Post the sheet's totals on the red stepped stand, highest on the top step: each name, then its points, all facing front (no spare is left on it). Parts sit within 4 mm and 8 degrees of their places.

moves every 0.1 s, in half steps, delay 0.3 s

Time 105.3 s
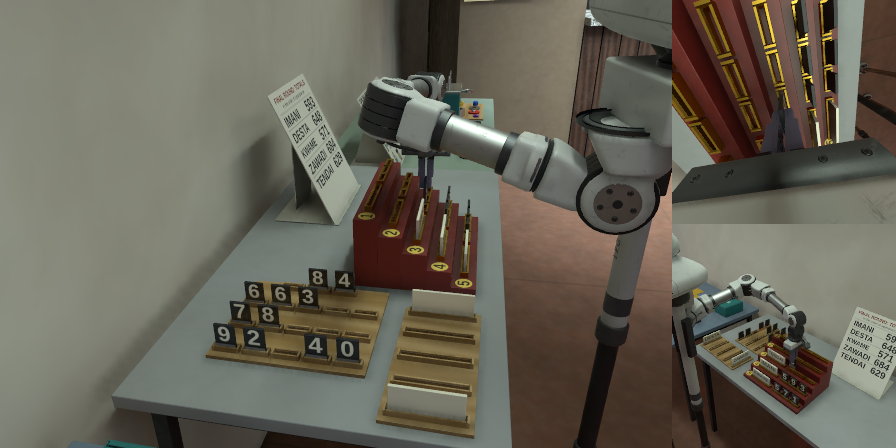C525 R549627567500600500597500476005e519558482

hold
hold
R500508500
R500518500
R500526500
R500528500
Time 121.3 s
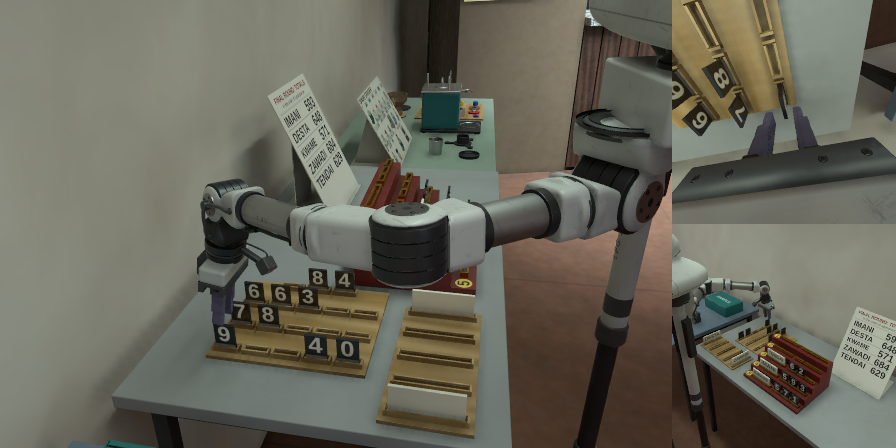C525 R442647467483599504476500403026e518579403

hold
hold
R500512500
R499524498500502500489
R499532498
R500530500
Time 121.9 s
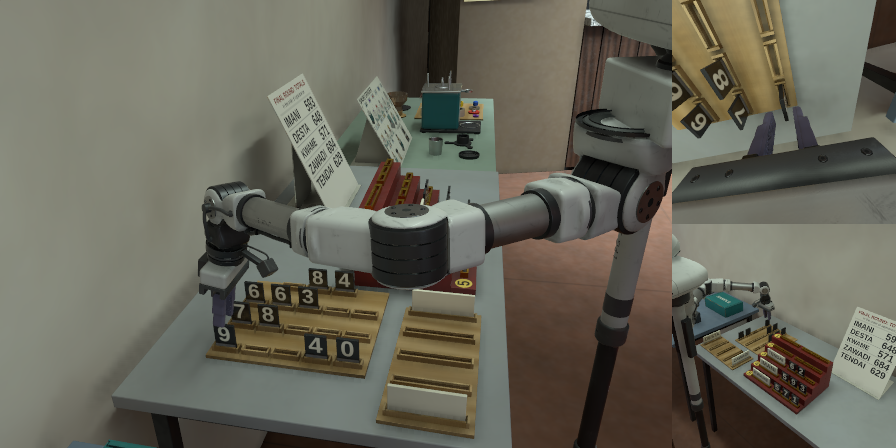C525 R442648467483599504476500403026e518579403

R500522500
R500514500
R500506500
hold
hold
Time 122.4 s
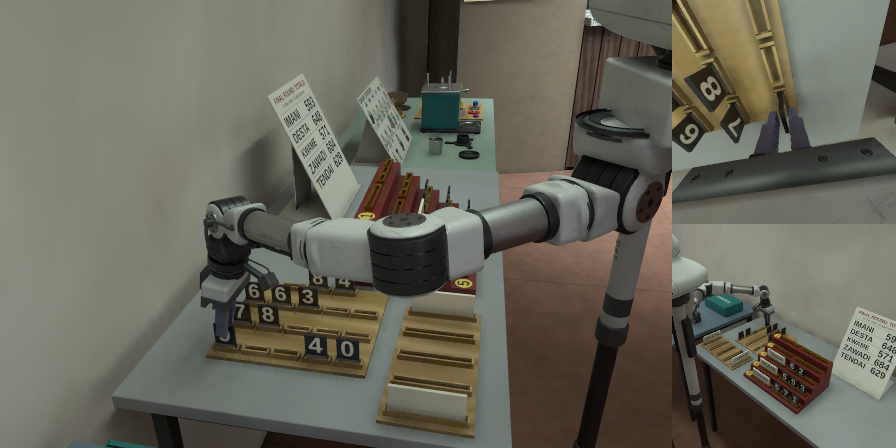C525 R442654467483599504475500403015e518582403

R500500500500500500485
hold
hold
hold
hold
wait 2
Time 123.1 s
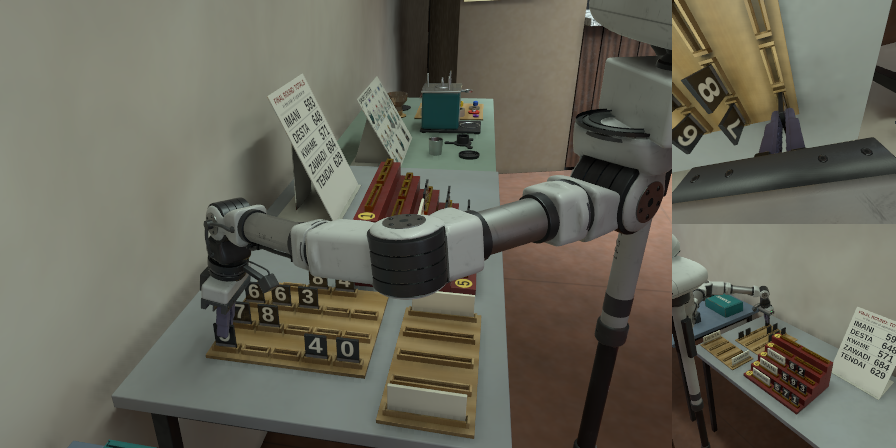C525 R442654467483599504475500403005e518583403

hold
R500476500
R502450503500498500500
R513426518500494500500
R527420535500488500500
R542422559500482500500
R554430575500476500500
R561440587500472500500e487468535
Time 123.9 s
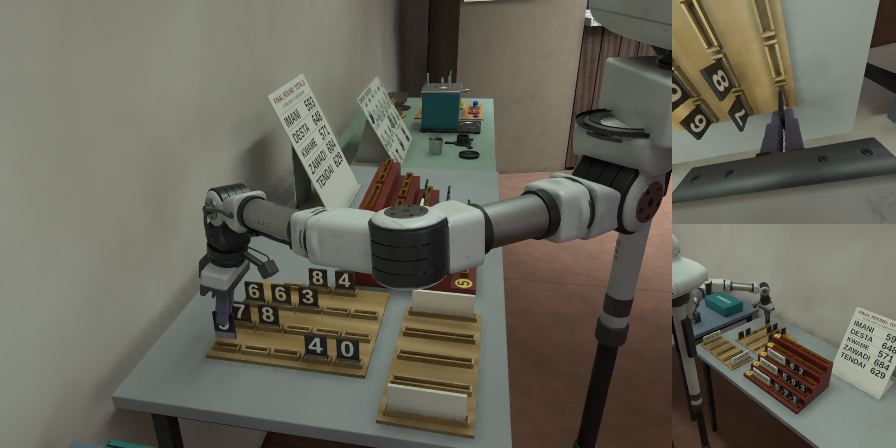C525 R444642470483598504479500402005e518576403

R565448590500470500500e485472543
R567456591502470499500e483474551
R568462592500470500500e484470557
R569464594500470500500e485468563
R570466596500470500500
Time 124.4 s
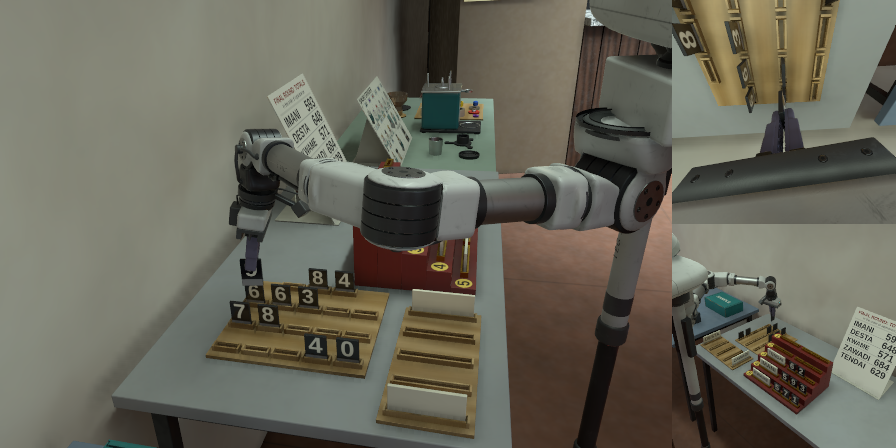C525 R458628489482598500500500400005e515567412

R571470593502470499500
R571470593502470499500
R571472593500470500500
R572472595500470500500
R573474597500470500500
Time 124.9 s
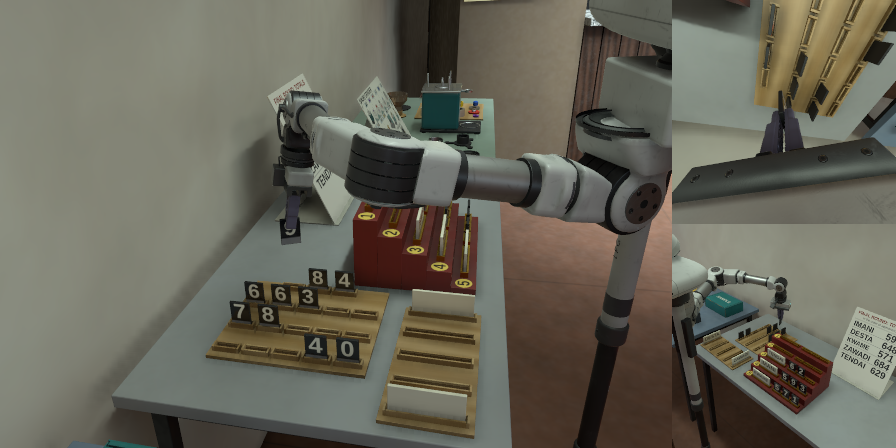C525 R476619512483598496526500403005e512560429

R572476595500470500500
R574478594502470499500
R574480594502470499500
R577478595500470500500
R577480595500470500500
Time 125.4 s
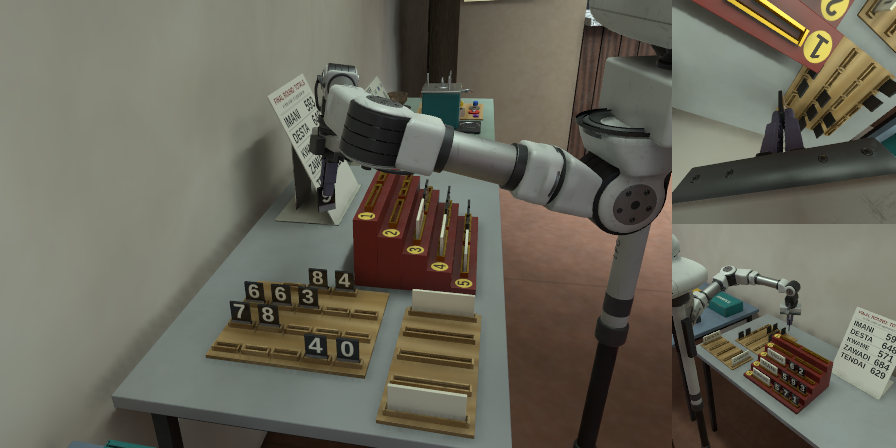C525 R496612538485598491552500415005e512555453

R578484594501470502500
R577488592501470502500
R580490593500472500500
R580492593502472499500
R581496594502470499500
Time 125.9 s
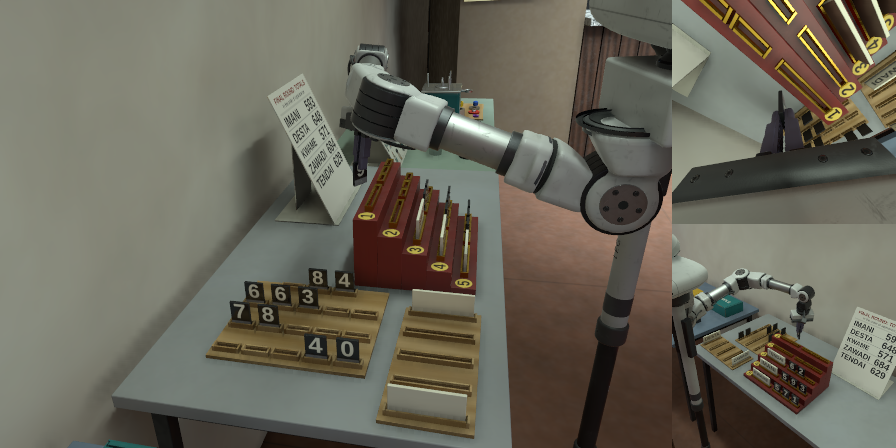C525 R513608559488598487571500429005e519553478

R582502592500470500500
R586512587500468500500
R588520581501468502500
R588538565501468502500
R585556548503468501500
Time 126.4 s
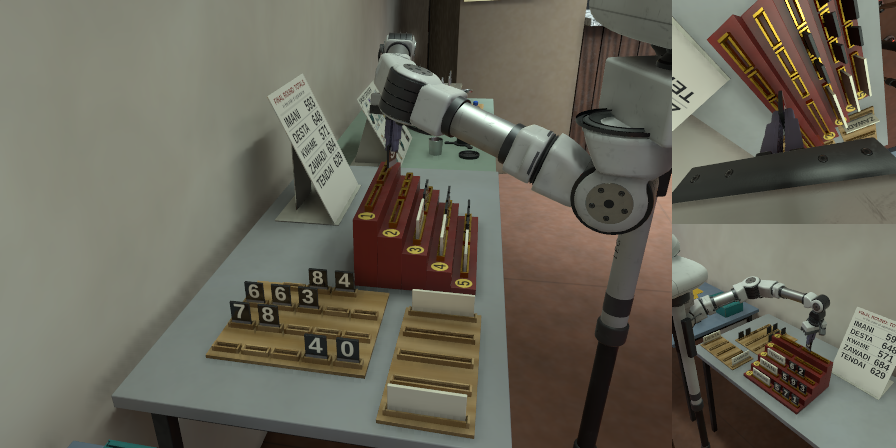C525 R536607585492598484588499452005e535556503

R567570524502474499500
R544572505502482499500
R521558497
R506542499
R500524500500500500500
